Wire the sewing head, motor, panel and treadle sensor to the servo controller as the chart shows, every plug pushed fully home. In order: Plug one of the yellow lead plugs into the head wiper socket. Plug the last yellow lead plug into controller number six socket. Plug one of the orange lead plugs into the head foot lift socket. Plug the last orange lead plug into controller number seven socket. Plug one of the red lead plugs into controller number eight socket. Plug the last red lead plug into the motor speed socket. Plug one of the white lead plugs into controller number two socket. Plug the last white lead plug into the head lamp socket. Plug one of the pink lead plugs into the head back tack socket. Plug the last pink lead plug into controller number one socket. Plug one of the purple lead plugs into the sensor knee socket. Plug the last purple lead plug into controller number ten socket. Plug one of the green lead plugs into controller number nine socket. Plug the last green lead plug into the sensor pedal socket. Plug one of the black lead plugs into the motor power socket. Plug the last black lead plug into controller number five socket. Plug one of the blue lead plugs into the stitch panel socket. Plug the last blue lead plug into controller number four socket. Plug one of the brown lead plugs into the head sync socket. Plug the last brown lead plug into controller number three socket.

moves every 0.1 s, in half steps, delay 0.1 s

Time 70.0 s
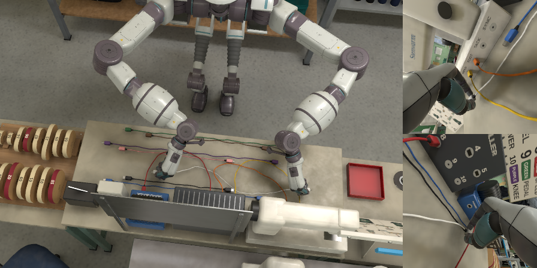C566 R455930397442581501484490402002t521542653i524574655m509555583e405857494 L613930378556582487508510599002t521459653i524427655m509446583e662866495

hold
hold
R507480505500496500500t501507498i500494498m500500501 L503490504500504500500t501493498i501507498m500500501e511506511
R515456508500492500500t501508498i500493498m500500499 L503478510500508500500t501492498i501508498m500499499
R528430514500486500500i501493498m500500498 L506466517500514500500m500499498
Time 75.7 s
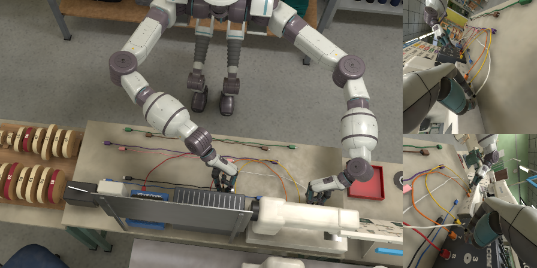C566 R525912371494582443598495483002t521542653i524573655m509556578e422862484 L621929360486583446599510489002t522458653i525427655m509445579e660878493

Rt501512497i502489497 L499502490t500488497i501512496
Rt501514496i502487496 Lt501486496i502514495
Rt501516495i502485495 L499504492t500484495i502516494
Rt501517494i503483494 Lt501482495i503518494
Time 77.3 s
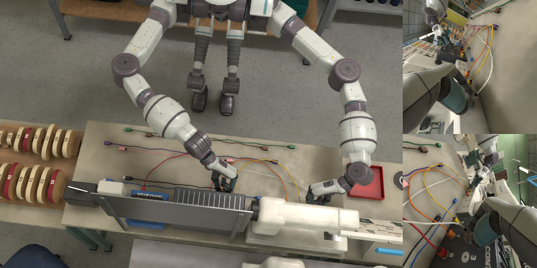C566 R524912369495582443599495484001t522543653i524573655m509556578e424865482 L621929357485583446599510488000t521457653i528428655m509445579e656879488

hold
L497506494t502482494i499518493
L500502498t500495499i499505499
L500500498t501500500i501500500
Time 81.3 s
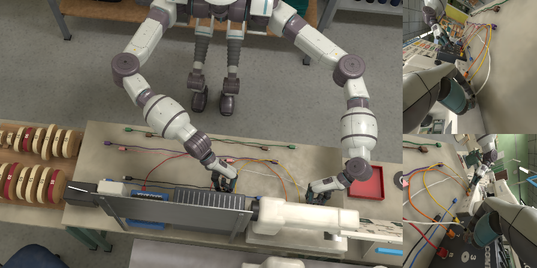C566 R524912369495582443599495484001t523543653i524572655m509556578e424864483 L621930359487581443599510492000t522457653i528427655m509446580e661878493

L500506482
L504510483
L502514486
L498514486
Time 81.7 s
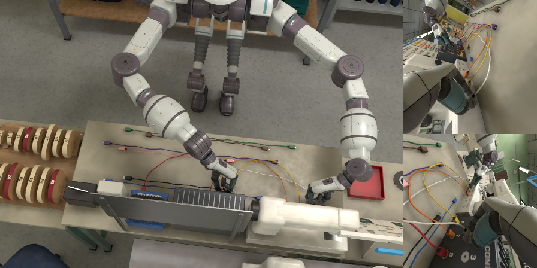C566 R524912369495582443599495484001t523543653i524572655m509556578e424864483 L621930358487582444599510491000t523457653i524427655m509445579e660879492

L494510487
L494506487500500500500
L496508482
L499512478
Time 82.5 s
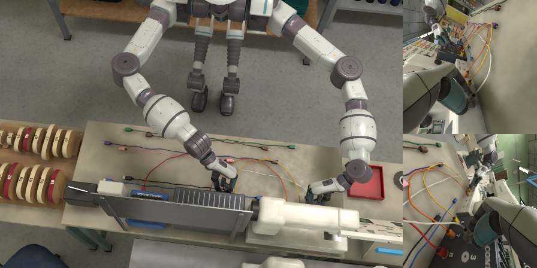C566 R524912369495582443599495484001t523543653i524572655m509556578e424864482 L621930357486582444599510491000t524457653i524427655m509445579e658879491

Rt501520493i503481493 Lt500480493i503521492
R497508490t500508498i501493498 L501510490t500492498i501508498
R500502498t500499500i500501500 L499506496t500501500i501500500
R500500500 L500506498i500499500
Rt500499500 Lt500501500
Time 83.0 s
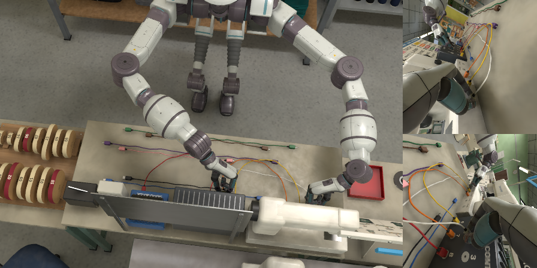C566 R524912369495582443599495484003t523541653i524574655m509556578e423863483 L621930357486582444599510491003t524458653i524425655m509445579e660879492

Ri500500499 Li499500500
Rt500498500i500502500 L500498500t500502500i500498500
R499488510t500497500 L501486510
R499472522i499502500 L503470522i500498499
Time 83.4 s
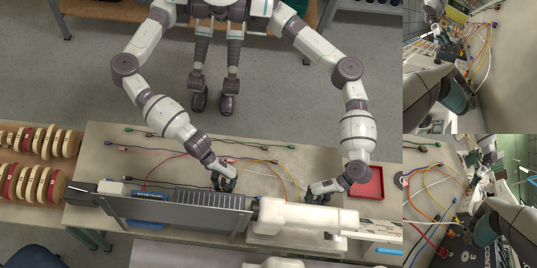C566 R524912369495582443599495484006t523540653i524576655m509556578e423863483 L621930357486582444599510491005t523460653i524424655m509445579e660879492

R493454541500504500500t500499500 L499448540500496500500m500500502
R483446557500510500500i500501500m500500502e462446531 L493434555500490500500t499501500m500501506e555466561
R465452571500518500500t499500500m500498509e443436542 L475432568500482500500m500501505e563462576
R445466576500524500500m500499506e432440551 L457438574500476500500i500500501m500501509e561462579
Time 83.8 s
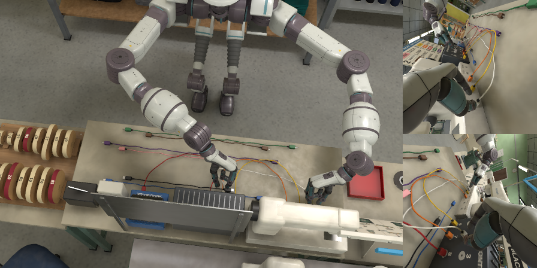C566 R522903378492582443598495479008t523538653i523578655m509556579e415853489 L620920366490582443599510496007t523461653i524422654m509446583e671873504

R428486568500530498500m500499509e430456554 L440456568500470500500t499501500e549468568
R419498557500534498500m499500506 L431470556500464500500m500500506e535468552
R417506547500536500500m499500506 L427486546500464502500e519472534
R420506539500536500500 L427490540500466502500m500499502
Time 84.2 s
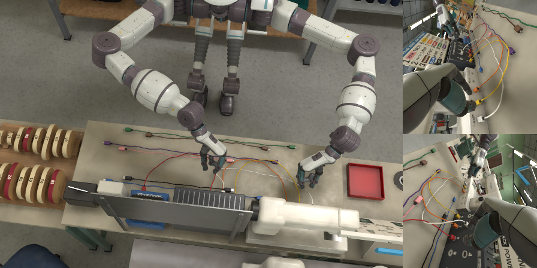C566 R506900392480581445591494458008t522538653i524578655m509554590e401846500 L608912379504581442598509519007t522462653i524422655m509446591e678866515

R424508534500534500500m500500502 L432494537500466502500
R424508532500532500500 L432494533500466500500
R422508533500534500500m500500501e462500533 L430494531500466500500e488494485
R418508533500536500500e464498535 L426496532500464500500e482498472
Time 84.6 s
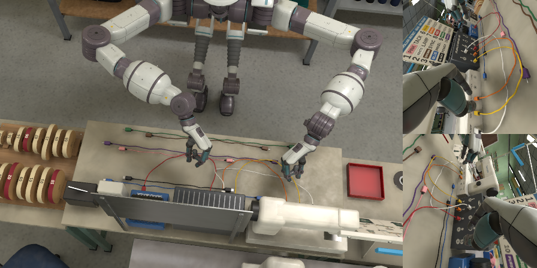C566 R488902400467581451576492436008t522538653i524578655m508554592e392847508 L592910388519582445589510545008t522462653i524422655m509445592e677862515

R416510533500538500500e466500535 L426498532500462500500e477492463
R413512532500538500500e468504532 L423498530498462500500e466482454
R411512530500538500500e468506532 L421498531498462500500
R411512530500538500500e472508530 L421500531500460500500
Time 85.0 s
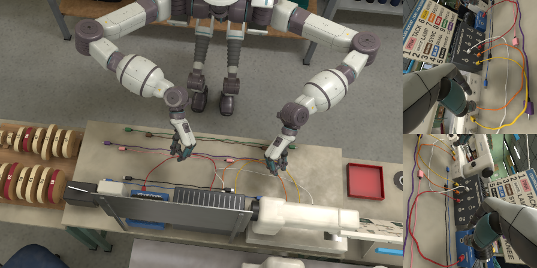C566 R472903407457581460559491420008t522538653i524578655m508554593e384848515 L579910394531581451576510564008t522462653i524422655m509445592e671859506

R413512530500538502500e472506530 L421500529500460500500
R411516530502538502500e475506527 L421504529500462500500
R411518530500538500500e476504529 L421508531500462500500
R411522530500538500500 L421512531500460498500
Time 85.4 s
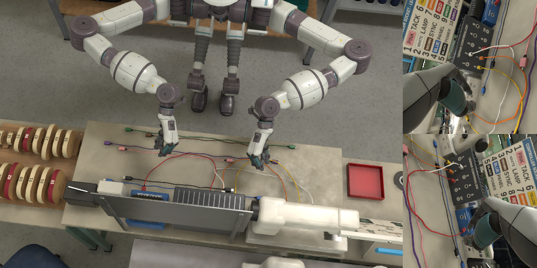C566 R453906414449581472536491407008t522538653i524578655m508554593e378849522 L564910401542582460556511582008t522462653i524422655m509445592e657855492

R409528530500538502500 L419518531502460498500
R407534528500538502500e477518525 L419524529502462498500e391488424
R407542528500536500500e477518525 L419532529502462498500e384490431
R411548530500536500500e479522525 L421538531502462498500e378486433
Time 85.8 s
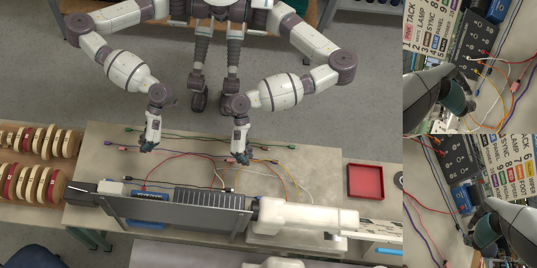C566 R434912420443581486510490401008t522538653i524578655m508554593e373853528 L548914407551582473532511594008t522462653i524422655m509445592e636853477

R417556529502532500500e483526520 L429548530502466498500e385498442
R430560523500528500500e486528514 L440554522502472498500e401512455
R448556517500520502500e489526509 L456554516502478498500
R467546510500514502500e494520503 L471542510502486500500
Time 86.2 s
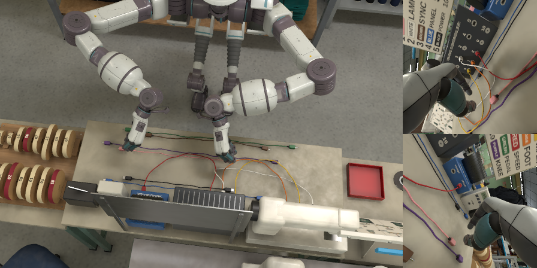C566 R416925427442582499487489401008t522538653i524578655m508554593e369859532 L534925413556581486508511599008t522462653i524422655m509445592e616854467

R480530505 L485530508502492500500
L495512505
R498504502 L498506502500500500500
hold
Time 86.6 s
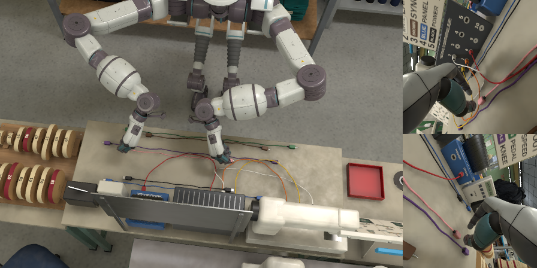C566 R414928428442581501484489402008t522538653i524578655m508554593e368861532 L532929415557581489505510599008t522462653i524422655m509445592e612857465

hold
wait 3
L500498502
L501496504
L501496504
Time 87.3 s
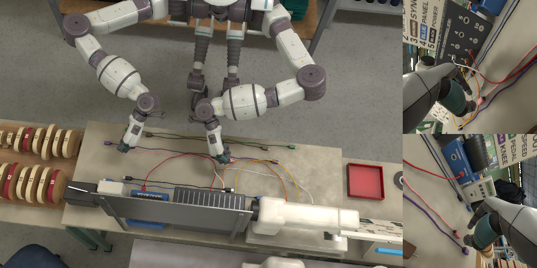C566 R414928428442581501484490402008t522538653i524578655m508554593e368861532 L532928415557581489505510599008t522462653i524422655m509445592e612856465

hold
hold
R512512498 L494512501
R522526497 L490526499
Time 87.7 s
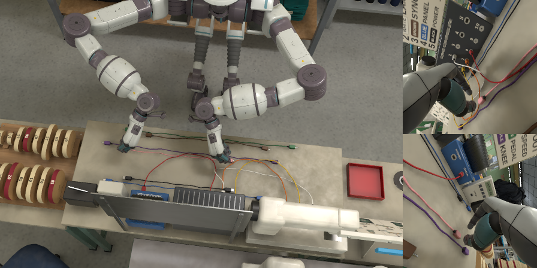C566 R414928428442581501484489402008t522538653i524578655m508554593e369861532 L532928415557581489505510599008t522462653i524422655m509445592e612857465

R520540497 L492538499
R508546499 L498538498
R496536501e501510496 L502532500500502500500
R488524502 L506522499
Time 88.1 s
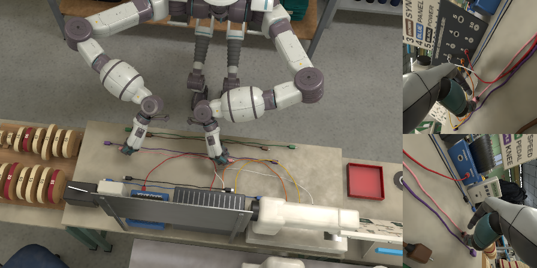C566 R417937427442581501484490402008t522538653i524578655m508554593e370864529 L531935415557581489505510599008t522462653i524422655m509445592e610861464

R486510502 L510512501
R484508504 L510506501
L508506499
Rt499498501 Lt499501501
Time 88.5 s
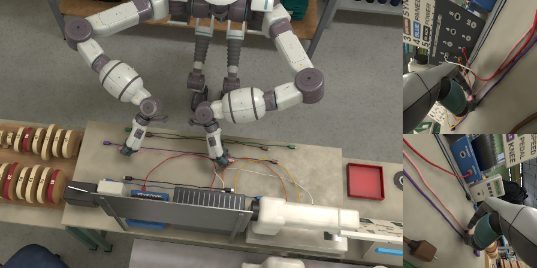C566 R415938428442581501484489402006t523540653i524578655m508554593e369864530 L532937415557582488506510599007t523461653i524422655m509445592e612862464

R492508499t498497501 Lt498502501
hold
Rt498499500i500498500 Lt498500500i500503500
Rt498503500i500495500 L504506497t498496500i500506500
Ri500495500
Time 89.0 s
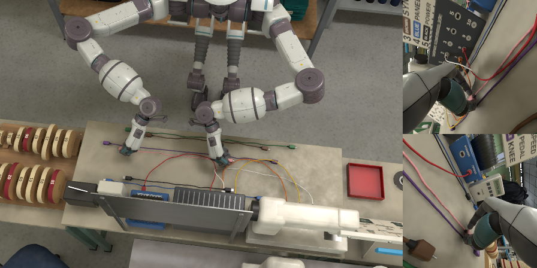C566 R415938428442582501484490402005t523540653i524576655m508554593e369864530 L532937415556582489506510599006t523461653i524425655m509445592e612862464

Rt499503500i501494500 Lt499495500i501506500
Rt499501500i501497499 Lt499497499i501504499
Rt499506499i501492498m500500498 Lt499493498i501508498m500500498
Rt499510498i501489497m500499496 Lt500488497i502512496m500501496
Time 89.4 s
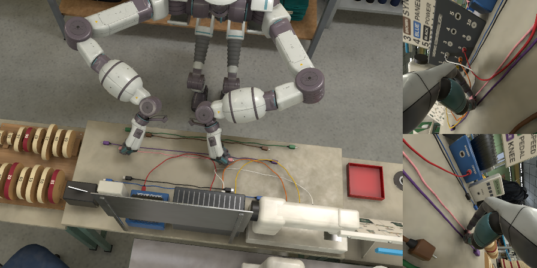C566 R415938428442582501484490402003t523541653i524574655m508554592e369864530 L532937415556582489506510599003t523460654i524427655m509445592e612862464

Rt499510497 Li502512496
R492508499t500511497i502489497m500500496 Lt499488497m500500496
R494500499m501500496 L502498498m500500496
R496490499m501500496 L500488498m500500496
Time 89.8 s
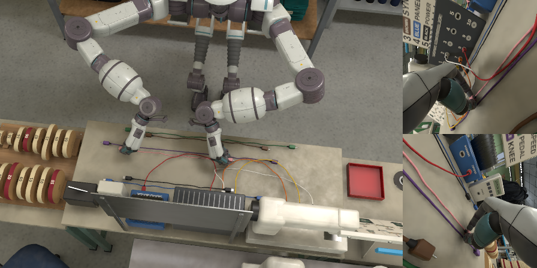C566 R415938428442582501484490402001t523541653i524573655m508554587e369864530 L532937415557582489505510599002t522459654i524428655m509446587e612862465

R500472498m500500496 L496470499m500500496e498478502
R506458499t499508498i501492497m500500496e502480502 L492458501e496472503
R506468501t499505499i500494498 L494466503m500500496e492482501
Rm500501498 Le496492501
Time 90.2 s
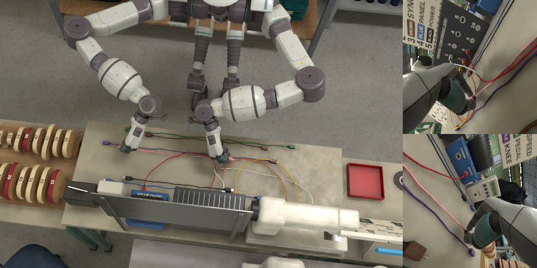C566 R415931428442581500484489402002t522541653i524573655m509554582e369862531 L531930415557581488506510599002t522459654i524428655m509446582e612858465

R502502500t500506498m500501500 L500500498
Rm500501501 Lm500499498
R500500500t500506499m500500502
hold
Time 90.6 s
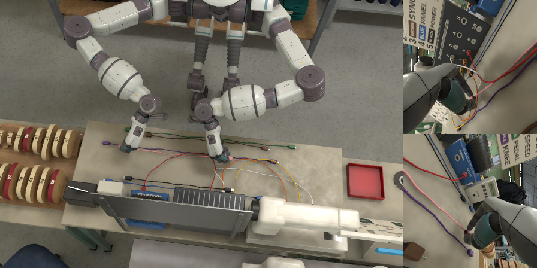C566 R416931428442581501484490402003t522541653i524573655m509555583e369862531 L531930415557581488506510599003t521459654i524428655m509445579e612857465

hold
hold
R498500500
hold
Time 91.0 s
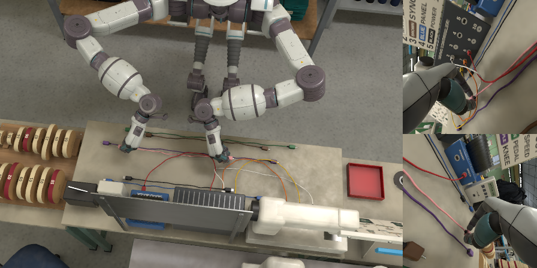C566 R416931428442581501484490402003t522541654i524573655m509555583e369862531 L531930415557581488506510599003t521459654i524428655m509445579e612857465

hold
hold
R522502495500496500500
R543508488500492500500
R549518486500492500500
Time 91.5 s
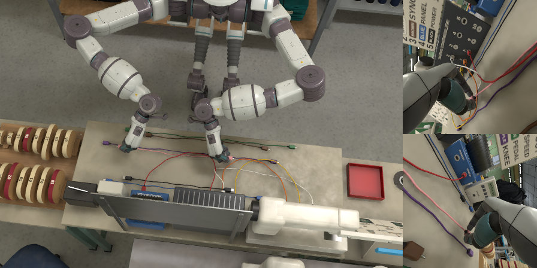C566 R419932427442581499487489401003t521541654i524573655m509555583e371862529 L531930415557581488506510599003t521459654i524428655m509445579e612857465

R541526487500492500500e518504471
R523528493
R512524496
R502516502
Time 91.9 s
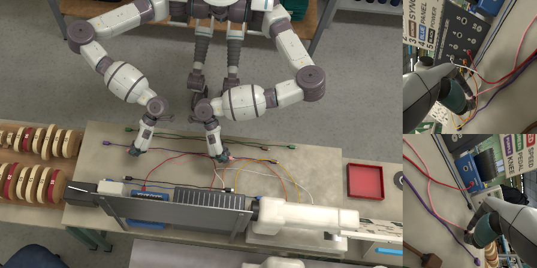C566 R425936425442581497490490401003t521541654i524573655m509555583e373863524 L531930415557581488506510599003t521459654i524428655m509445579e612857465

hold
R500500500
hold
hold
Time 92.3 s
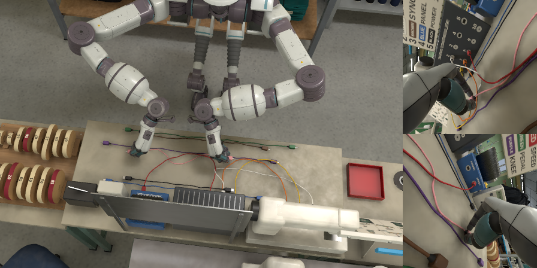C566 R425938425442581497490489401003t521541654i524573655m509555583e373864524 L531930415557581488506510599003t521459654i524428655m509445579e612857465

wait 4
Rt501503499i501497499
Rt499500500i500499500
Rt500499500i500501500
hold
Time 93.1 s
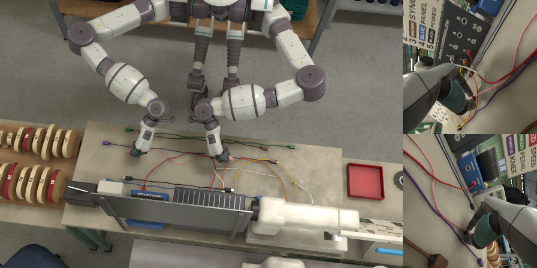C566 R425938425442581497490489401004t521539654i524574656m509555583e373864524 L531930415557581488506510599003t521459654i524428655m509445579e612857465

Rt501499500i500501500
Ri500501500 Lt502488497
Rt500495500i499505500
Rt500496500
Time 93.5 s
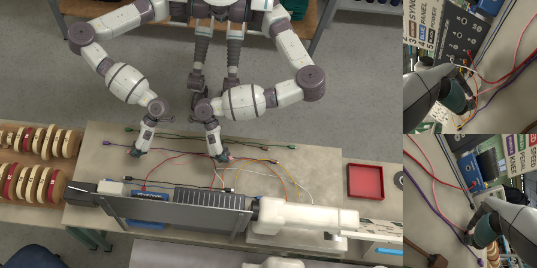C566 R425938425442581497490489401007t521538654i524576655m509555583e373864524 L531930415557581488506510599003t521459654i524428655m509445579e612857465

hold
Ri500501500
R500502500
hold
R498502500
R494506499
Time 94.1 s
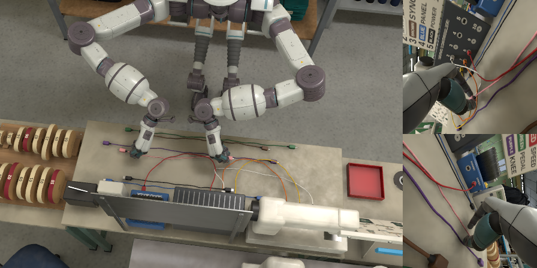C566 R425938425442581497490489401011t521535654i523579655m509555583e373864524 L531930415557581488506510599003t522459654i524428655m509445579e612857465

R492508499
hold
Rt502499500
hold
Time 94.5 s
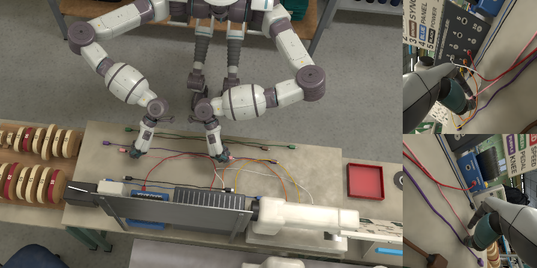C566 R425938425442581497490490401011t520535653i523579655m509555583e373864524 L531930415557582488506510599003t522459654i524428655m509445579e612857465

hold
Rt502506500i501495500m500500509
Ri501493500
Rt502507500i501493500
Rt502507500i501493500
Rt502506500i501493500
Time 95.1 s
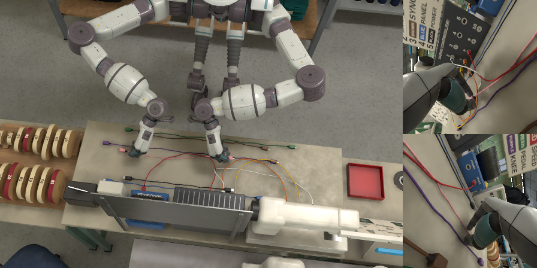C566 R424938425442581497490490401003t519540654i524572656m509555592e373864524 L531930415557581488506510599003t522459654i524428655m509445579e611857465

Rt502507499i501493499
Rt502507499i501492498
Rt502506500
R500498500t501504500
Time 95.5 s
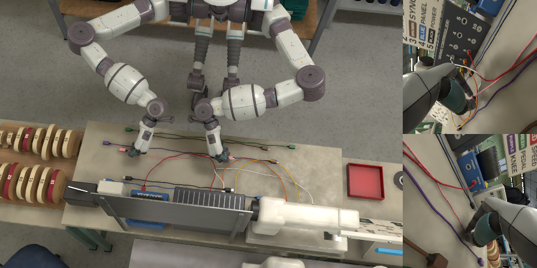C566 R424938425442581497490490401000t520547653i525564655m509555592e373864524 L531930415557581488506510599003t522459654i524428655m509445579e612857465

R502490500t501505500
R504476499t501506499
R508460501t501507499e504476499
R508462501t501505498i500498499
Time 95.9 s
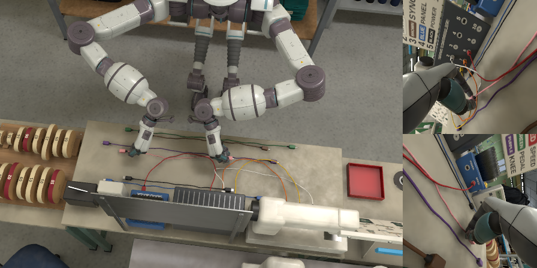C566 R425934425442581497490489401000t520550654i525564655m509555592e373862525 L531930415557581488506510599003t522459654i524428655m509445579e612857465

R506478499t502508497i501494498m500500498
Rt502511496i501490497m500499496
hold
Rt502510497m500500496
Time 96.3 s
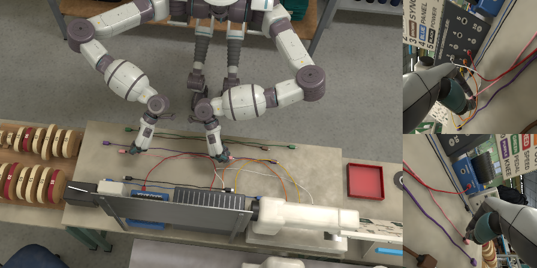C566 R426931425442581497490489401000t520550653i525565655m509554590e373860525 L531930415557581488506510599003t522459654i524428655m509445579e612857465

Rt502504499i501497499m500500496
Ri500498499
Rt502502499i500501500m499500500
Rt502496499i499508501m500500504
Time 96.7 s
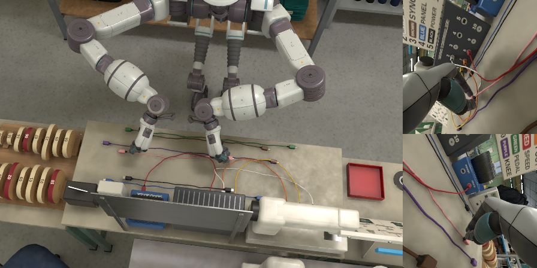C566 R426931425442581497490489401000t520548654i525563655m509554585e373860525 L531930415557581488506510599003t522459654i524428655m509445579e612857465

Rt501491499i498515501m500500507
Rt501490500i498515501m500500506
Ri499511499
hold
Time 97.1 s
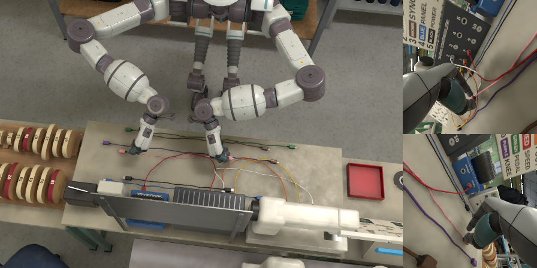C566 R426931425442581497490489401007t521538653i524577655m509554593e373860525 L531930415557581488506510599003t522459654i524428655m509445579e612857465

hold
hold
R500496500
R500492500
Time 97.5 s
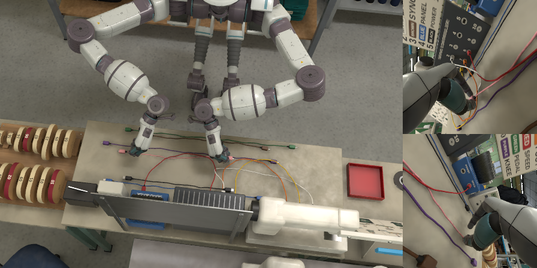C566 R426931425442581497490489401009t521537653i524579655m508554593e373860525 L531930415557581488506510599003t522459654i524428655m509445579e612857465

R500488500
R500488500t500501500
R500490500
hold
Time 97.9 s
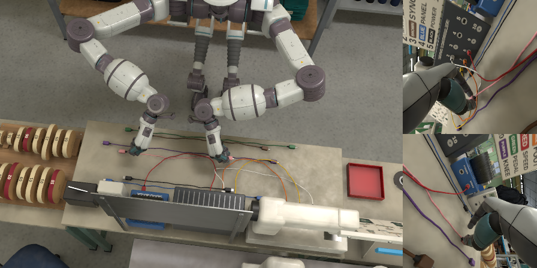C566 R426929425442581497490489401008t521538654i524579655m508554593e373860525 L531930415557581488506510599003t522459654i524428655m509445579e612857465

hold
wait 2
R500480502 L502488500500502500500
R502460502 L504474501500506500500
R504446501 L508460503498516502500
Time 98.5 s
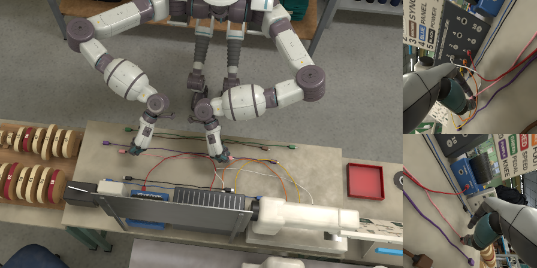C566 R426925425442581497490489401008t521538654i524579655m508554593e373859526 L531928415557581487508510599003t522459654i524428655m509445579e613856466

R506450503502502500500e504474501 L515454504498524502500
R506464503502504500500 L520456501498530502500
R508482503500504500500 L522464499498532502500e565476534
R506500501500504500500 L520474499498534502500
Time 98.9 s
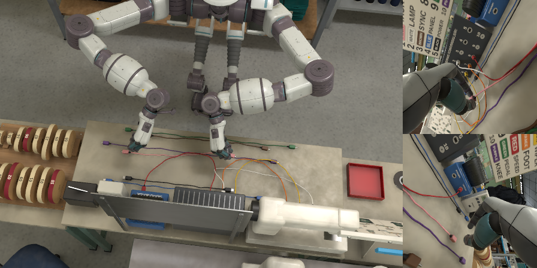C566 R427917425442582498489490401008t521538654i524579655m508554593e374855526 L534920415553582477524511596003t522459654i524428655m509445579e625852471

R504510501500506500500 L520478501498534502500
R504518501 L520482501500532502500
R506520503500504502500 L520486501500530502500
R506520501500504502500 L516490500499526504500
